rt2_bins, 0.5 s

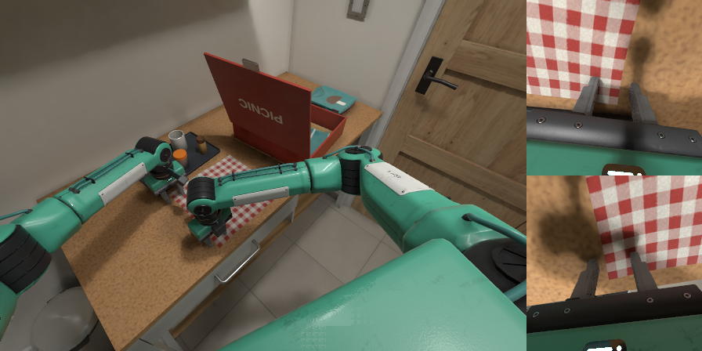R 504 -47 13, 2 -2 -100, 37 -93 2, 44. L 708 37 13, 1 -2 -100, -37 93 -2, 43. Base. Head -24 48. Camera 125 -32 682, 61 -27 -75, -41 -91 0

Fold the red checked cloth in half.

0 131 121 128 125 126 129 219 131 121 128 124 127 129 215 128 128 128 128 128
